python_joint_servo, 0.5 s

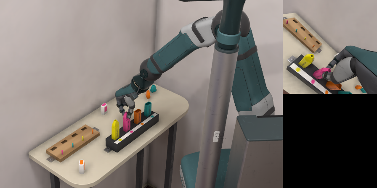R joints -43 18 121 10 -2, 407 347 105, -6 -9 -99, 70 70 -11, 0, tips 16 37 124, 16 59 125, 7 45 63. Torso joints 574. Base. Camera -905 455 1083, 82 -10 -56, -10 -99 3
arm.servo_j([-0.756, 0.314, 2.113, 0.177, -0.036])
arm.gripper.move(0.000)
arm.move_thumb(0.016, 0.037, 0.124)
arm.move_index(0.016, 0.059, 0.125)
arm.move_middle(0.007, 0.045, 0.063)
torso.move(0.574)
base.move(0.000, 0.000, 0.000)

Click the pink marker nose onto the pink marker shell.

arm.servo_j([-0.756, 0.340, 2.116, 0.149, -0.036])
arm.move_thumb(0.019, 0.057, 0.116)
arm.move_index(0.020, 0.038, 0.117)
